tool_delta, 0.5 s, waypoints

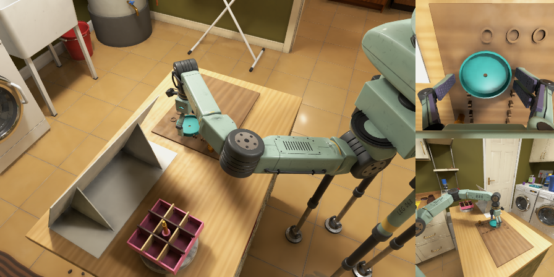R -66 833 781, 0 100 0, 47 0 88, 112. Base. Camera 861, 0 76 65, 100 0 0

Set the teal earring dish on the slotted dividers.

R500501508500500500500 B500500500
